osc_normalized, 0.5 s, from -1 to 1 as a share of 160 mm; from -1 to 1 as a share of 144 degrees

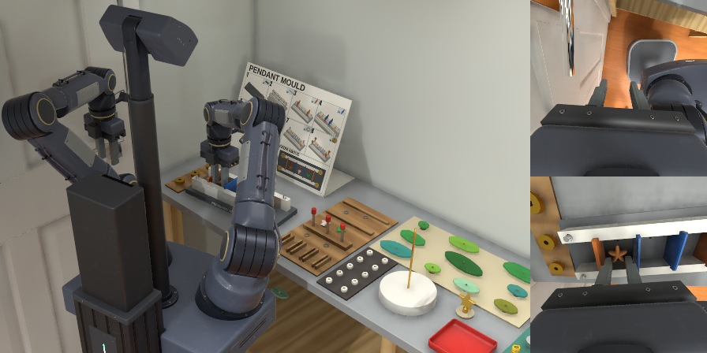R 455 175 53, -3 0 -100, -8 -100 0, 24. L 184 342 213, 0 0 -100, -9 -100 0, 41. Camera -1077 -991 1236, 71 47 -52, 55 -84 0

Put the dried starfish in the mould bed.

[0.001, -0.004, -0.021, 0.000, 0.000, 0.000, 0.60, 0.000, 0.000, 0.000, 0.000, 0.000, 0.000, 0.26]
